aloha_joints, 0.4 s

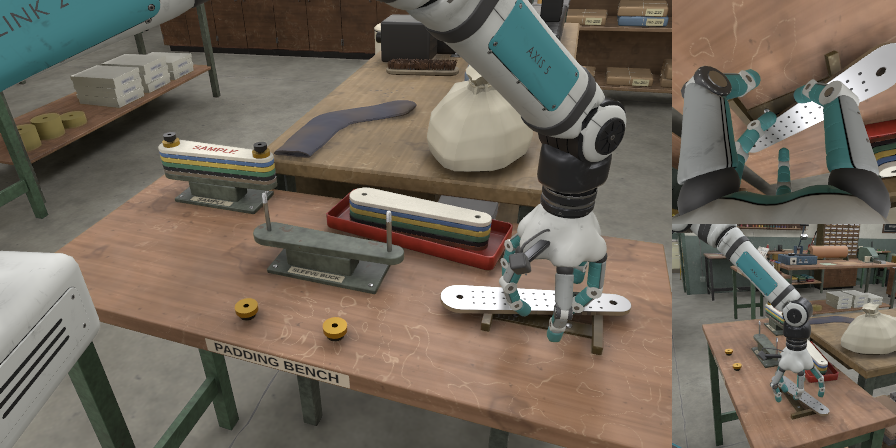R joints 53 65 67 0 48 -52, 463 -530 840, 0 0 -100, 100 -2 0, 126, tips 0 -55 147, 31 -10 146, 45 63 147, -47 64 147, -17 -6 146. Torso joints 753. Base. Camera -136 -369 1333, 83 17 -53, 16 -99 -6
[0.921, 1.136, 1.165, 0.002, 0.838, -0.899, 0.79, 0.000, -0.055, 0.147, 0.031, -0.010, 0.146, 0.045, 0.063, 0.147, -0.047, 0.064, 0.147, -0.017, -0.006, 0.146, 0.753, 0.000, 0.000, 0.000]

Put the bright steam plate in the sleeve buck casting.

[0.919, 1.169, 1.144, 0.002, 0.823, -0.897, 0.79, 0.000, -0.055, 0.147, 0.031, -0.010, 0.147, 0.045, 0.063, 0.147, -0.047, 0.064, 0.147, -0.017, -0.006, 0.146, 0.753, 0.000, 0.000, 0.000]
